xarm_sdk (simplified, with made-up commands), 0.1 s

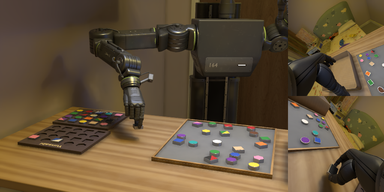R 477 -383 55, 0 0 -100, 98 19 0, 14, tips 12 20 105, 13 57 105, 6 38 56, -8 35 50, -18 34 45. L 510 55 373, 0 0 -100, -100 0 0, 81, tips 13 10 103, 18 -89 104, 3 -90 105, -11 -90 102, -24 -88 86. Base. Camera 1631 -427 415, -97 5 -23, 5 100 1
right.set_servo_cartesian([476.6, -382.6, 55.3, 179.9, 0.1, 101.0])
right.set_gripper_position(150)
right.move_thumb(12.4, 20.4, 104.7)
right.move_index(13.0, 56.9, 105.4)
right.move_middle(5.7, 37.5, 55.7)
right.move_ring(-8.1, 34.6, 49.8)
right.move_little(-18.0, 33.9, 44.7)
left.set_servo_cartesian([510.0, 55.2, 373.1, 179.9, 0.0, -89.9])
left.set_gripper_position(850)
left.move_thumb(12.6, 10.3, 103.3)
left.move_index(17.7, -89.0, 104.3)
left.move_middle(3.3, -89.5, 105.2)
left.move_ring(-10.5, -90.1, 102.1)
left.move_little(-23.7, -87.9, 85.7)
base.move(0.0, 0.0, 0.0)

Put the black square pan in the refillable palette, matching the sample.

right.set_servo_cartesian([459.9, -450.8, 55.3, 180.0, 0.0, 93.5])
right.set_gripper_position(0)
right.move_thumb(12.7, 27.2, 103.5)
right.move_index(13.6, 50.7, 104.5)
right.move_middle(5.8, 37.5, 55.6)
right.move_ring(-8.1, 34.7, 49.7)
right.move_little(-17.8, 34.0, 44.6)
